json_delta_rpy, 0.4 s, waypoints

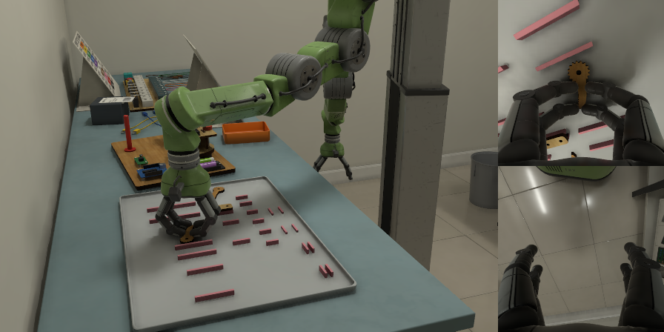R 71 -458 519, 0 0 -100, 99 13 0, 126, tips 18 -74 147, 18 74 147, -18 74 147, -18 -74 147. L 443 579 821, 0 0 -100, 100 -9 0, 8, tips 19 12 130, 18 -11 130, -18 -10 130, -18 9 130. Base. Camera 246 1480 1314, 8 -93 -36, -100 -7 -3

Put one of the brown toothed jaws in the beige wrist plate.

{"right": {"position": {"x": -0.1, "y": 0.1, "z": 0.1}, "rotation": {"roll": 0.1, "pitch": 0.0, "yaw": 0.0}, "thumb": {"thumb_x": 0.0, "thumb_y": 0.1, "thumb_z": 0.0}, "index": {"index_x": 0.0, "index_y": -0.1, "index_z": 0.0}, "middle": {"middle_x": 0.0, "middle_y": -0.1, "middle_z": 0.0}, "ring": {"ring_x": 0.0, "ring_y": 0.1, "ring_z": 0.0}}, "left": {"position": {"x": 0.5, "y": -0.4, "z": 137.8}, "grip": 0.00, "thumb": {"thumb_x": 0.0, "thumb_y": -2.2, "thumb_z": -1.1}, "index": {"index_x": 0.0, "index_y": 4.2, "index_z": -2.1}, "middle": {"middle_x": 0.0, "middle_y": 3.8, "middle_z": -2.1}, "ring": {"ring_x": 0.0, "ring_y": -4.7, "ring_z": -2.6}}, "base": {"forward": -0.1, "left": -0.1, "turn_left": 0.0}}
